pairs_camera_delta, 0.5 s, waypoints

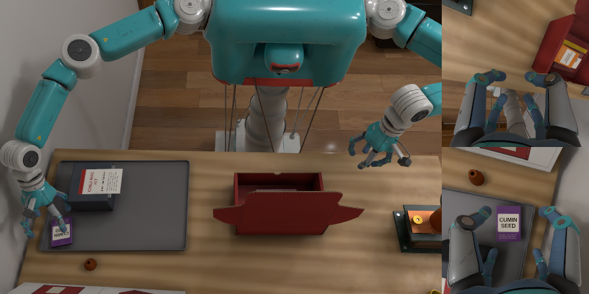R -459 197 1072, 8 82 56, -82 -27 51, 100, tips 0 -57 123, 56 0 124, 0 56 124, -57 0 124. L 382 28 1068, -22 59 78, -42 66 -62, 45, tips 0 29 123, 29 0 123, 0 -29 123, -29 0 123. Base. Camera 1899, 0 -51 -86

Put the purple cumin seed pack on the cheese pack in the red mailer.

R: position x=+14 y=+31 z=-24 rotation rx=-9.5 ry=+2.9 rz=-0.5 grip=+5 thumb thumb_x=+0 thumb_y=-2 thumb_z=+0 index index_x=+3 index_y=+0 index_z=+0 middle middle_x=+0 middle_y=+3 middle_z=+0 ring ring_x=-7 ring_y=+0 ring_z=-1 | L: position x=+1 y=+1 z=+0 grip=-1 thumb thumb_x=+0 thumb_y=+0 thumb_z=+0 index index_x=+0 index_y=+0 index_z=+0 middle middle_x=+0 middle_y=+0 middle_z=+0 ring ring_x=+0 ring_y=+0 ring_z=+0 | base forward=+0 left=+0 turn_left=+0.0
